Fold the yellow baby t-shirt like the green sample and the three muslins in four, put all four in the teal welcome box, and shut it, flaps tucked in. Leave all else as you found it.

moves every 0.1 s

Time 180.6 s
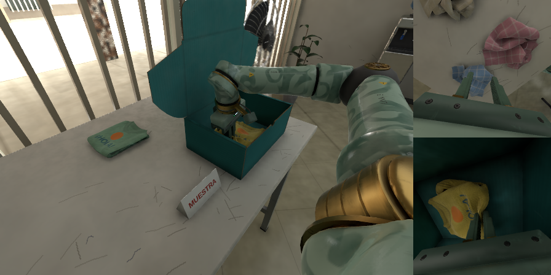C538 R519598374513598515436520426016e579539339 L365572209500600500598500482040e393531144 E450538

R499499498496500504519
R498499497495500505500
R497498496494500505503
R497495495494500505500
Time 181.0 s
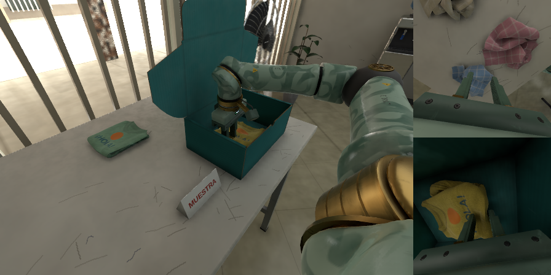C538 R518598373506600507435509425030e580539339 L365572209500600500598500482040e393531144 E450538

R497492496494500505508
R498487498496500504500
R499482500498500502509
R500477501498500501500
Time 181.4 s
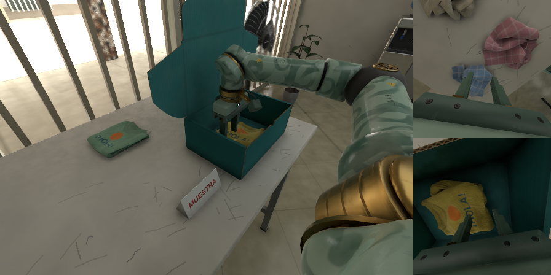C538 R517591372501600502435502424047e581539338 L365572209500600500598500482040e393531144 E450538

R499473502498500501511
R499473504500499502500
R500475506501498503513
R502476510502497504500
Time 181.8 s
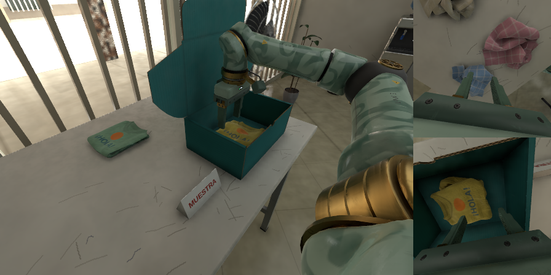C538 R517580374497600502436499423071e580537338 L365572209500600500598500482040e393531144 E450538

R503476515503497504513
R504477519504497504500
R505478522504497504506
R505482520503497504500
